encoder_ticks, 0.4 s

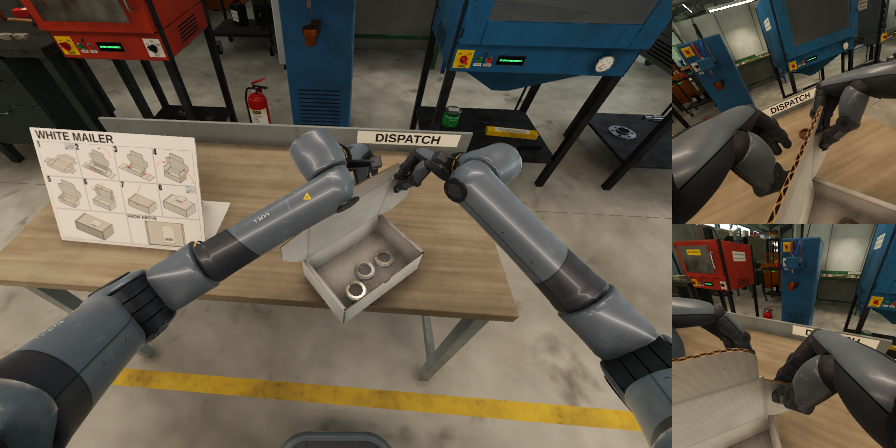R joints 24 42 -24 105 49 -51 48, 650 -145 998, 8 59 -80, 100 -2 8, 0, tips 15 30 124, 23 42 121, 6 49 122, -13 54 123. L joints 43 23 -48 97 23 -62 62, 632 -75 1012, 7 -39 -92, -98 16 -14, 33, tips 15 -21 124, 26 -70 125, 6 -70 125, -15 -71 121. Torso joints 713. Base. Head 0 50. Camera 128 0 1464, 64 0 -77, 0 -100 0
2316,2526,1774,3237,2604,1466,2596,0,15,30,124,23,42,121,6,49,122,-13,54,123,2541,2307,1506,3154,2311,1344,2759,33,15,-21,124,26,-70,125,6,-70,125,-15,-71,121,713,0,0,2048,2049,2617

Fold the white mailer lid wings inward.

2317,2524,1774,3238,2594,1465,2603,0,15,29,124,23,43,121,6,50,122,-13,55,123,2562,2320,1538,3215,2342,1272,2760,36,18,-19,124,26,-70,125,6,-70,124,-15,-70,121,713,0,0,2048,2049,2617
